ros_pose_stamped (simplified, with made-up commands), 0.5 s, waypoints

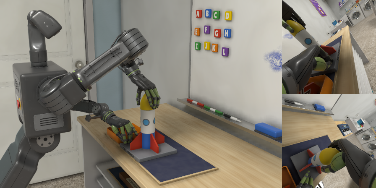R 459 -63 230, -1 0 -100, 54 -84 -1, 74, tips 15 2 125, 21 91 125, 4 91 125, -13 92 122, -28 91 108. L 378 3 40, 19 -47 -86, -29 81 -51, 0, tips 14 -47 122, 22 -52 126, 3 -50 125, -12 -47 122, -28 -90 109. Base. Camera -184 -1321 643, 42 87 -25, 90 -44 -1
right_pose: {position: {x: 0.4588, y: -0.0630, z: 0.2295}, orientation: {x: -0.959, y: -0.282, z: 0.004, w: 0.002}}
right_gripper: {position: 0.0740}
right_thumb: {thumb_x: 0.0151, thumb_y: 0.0022, thumb_z: 0.1246}
right_index: {index_x: 0.0209, index_y: 0.0913, index_z: 0.1253}
right_middle: {middle_x: 0.0044, middle_y: 0.0911, middle_z: 0.1250}
right_ring: {ring_x: -0.0128, ring_y: 0.0918, ring_z: 0.1218}
right_little: {little_x: -0.0276, little_y: 0.0910, little_z: 0.1082}
left_pose: {position: {x: 0.3776, y: 0.0033, z: 0.0403}, orientation: {x: -0.167, y: 0.950, z: -0.258, w: 0.053}}
left_gripper: {position: 0.0000}
left_thumb: {thumb_x: 0.0139, thumb_y: -0.0474, thumb_z: 0.1215}
left_index: {index_x: 0.0224, index_y: -0.0519, index_z: 0.1262}
left_middle: {middle_x: 0.0034, middle_y: -0.0504, middle_z: 0.1253}
left_ring: {ring_x: -0.0124, ring_y: -0.0472, ring_z: 0.1215}
left_little: {little_x: -0.0281, little_y: -0.0902, little_z: 0.1089}
base: {forward: 0.0000, left: 0.0000, turn_left: 0.000}

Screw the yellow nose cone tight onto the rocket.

right_pose: {position: {x: 0.4579, y: -0.0648, z: 0.2315}, orientation: {x: -0.689, y: -0.724, z: 0.002, w: 0.003}}
right_gripper: {position: 0.0745}
right_thumb: {thumb_x: 0.0152, thumb_y: 0.0023, thumb_z: 0.1247}
right_index: {index_x: 0.0209, index_y: 0.0912, index_z: 0.1253}
right_middle: {middle_x: 0.0045, middle_y: 0.0911, middle_z: 0.1249}
right_ring: {ring_x: -0.0128, ring_y: 0.0920, ring_z: 0.1218}
right_little: {little_x: -0.0275, little_y: 0.0912, little_z: 0.1081}
left_pose: {position: {x: 0.3758, y: 0.0042, z: 0.0323}, orientation: {x: -0.169, y: 0.952, z: -0.252, w: 0.050}}
left_gripper: {position: 0.0006}
left_thumb: {thumb_x: 0.0152, thumb_y: -0.0473, thumb_z: 0.1223}
left_index: {index_x: 0.0210, index_y: -0.0433, index_z: 0.1233}
left_middle: {middle_x: 0.0042, middle_y: -0.0475, middle_z: 0.1239}
left_ring: {ring_x: -0.0125, ring_y: -0.0466, ring_z: 0.1217}
left_little: {little_x: -0.0277, little_y: -0.0903, little_z: 0.1090}
base: {forward: -0.0002, left: 0.0005, turn_left: 0.000}
